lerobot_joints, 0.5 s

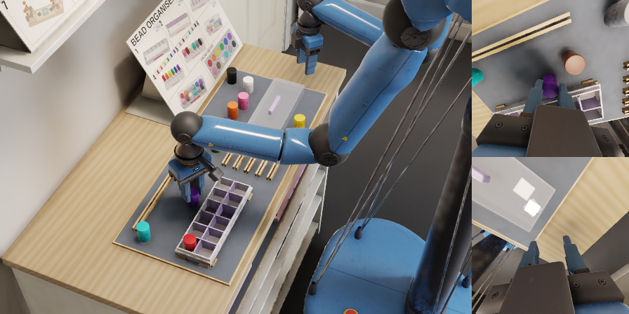R joints 0 -4 112 0 -108 -45, 404 -216 81, 0 0 -100, 70 -71 0, 46. L joints 16 14 85 0 -99 -46, 506 333 53, 0 0 -100, -50 -87 0, 29. Torso joints 763. Base. Camera -40 1305 1344, 28 -63 -72, -92 -40 -1
{"right_j1.pos": 0.0, "right_j2.pos": -4.2, "right_j3.pos": 112.0, "right_j4.pos": -0.1, "right_j5.pos": -108.0, "right_j6.pos": -44.7, "right_grip.pos": 49, "left_j1.pos": 15.6, "left_j2.pos": 13.8, "left_j3.pos": 85.1, "left_j4.pos": 0.3, "left_j5.pos": -98.9, "left_j6.pos": -45.6, "left_grip.pos": 31, "t1.pos": 762.8, "forward.pos": 0.0, "left.pos": 0.0, "turn_left.pos": 0.0}

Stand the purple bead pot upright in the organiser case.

{"right_j1.pos": 0.0, "right_j2.pos": -4.2, "right_j3.pos": 112.1, "right_j4.pos": -0.1, "right_j5.pos": -108.0, "right_j6.pos": -44.8, "right_grip.pos": 49, "left_j1.pos": 15.2, "left_j2.pos": 13.6, "left_j3.pos": 92.7, "left_j4.pos": 0.3, "left_j5.pos": -106.2, "left_j6.pos": -52.2, "left_grip.pos": 0, "t1.pos": 762.7, "forward.pos": 0.0, "left.pos": 0.0, "turn_left.pos": 0.0}
